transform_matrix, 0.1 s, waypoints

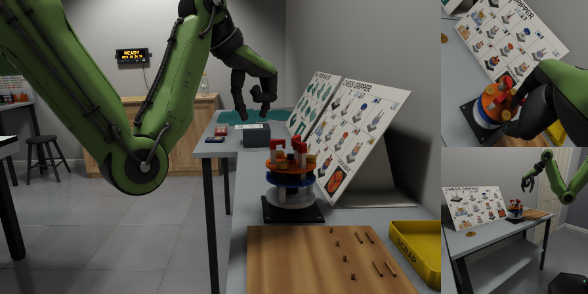R 482 -200 240, 1 0 -100, 98 -21 1, 15, tips 15 25 124, 15 67 125, 6 43 74, -10 40 66. Base. Camera 55 -676 352, 56 78 -27, 81 -59 -5
matrix: 0.210 0.978 0.008 0.482 0.978 -0.210 0.001 -0.200 0.003 0.008 -1.000 0.240; gripper: 0.015; thumb: 0.015 0.025 0.124; index: 0.015 0.067 0.125; middle: 0.006 0.043 0.074; ring: -0.010 0.040 0.066
base: 0.000 0.000 0.000

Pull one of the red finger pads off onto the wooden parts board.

matrix: 0.212 0.977 0.005 0.491 0.977 -0.212 -0.002 -0.206 -0.001 0.005 -1.000 0.235; thumb: 0.015 0.026 0.124; index: 0.014 0.068 0.125; middle: 0.006 0.043 0.075
